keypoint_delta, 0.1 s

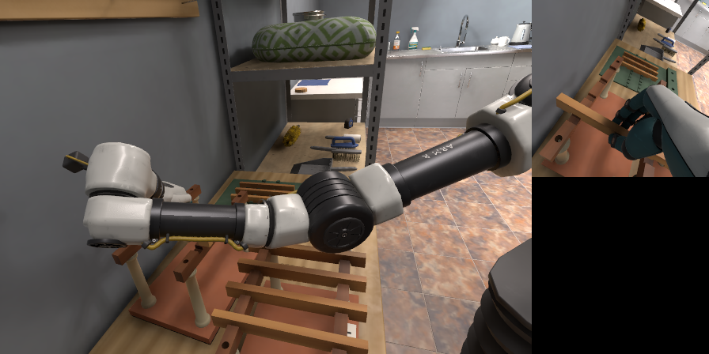R -245 346 465, -25 96 8, 31 0 95, 8, tips 16 35 125, 21 58 126, 4 57 126, -13 56 122, -27 55 109. Base. Camera 583, -4 47 88, 100 9 0

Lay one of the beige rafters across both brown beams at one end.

R498503499503499509498499493t499506498i499495498m500498499r500499500l499500499 B500500500
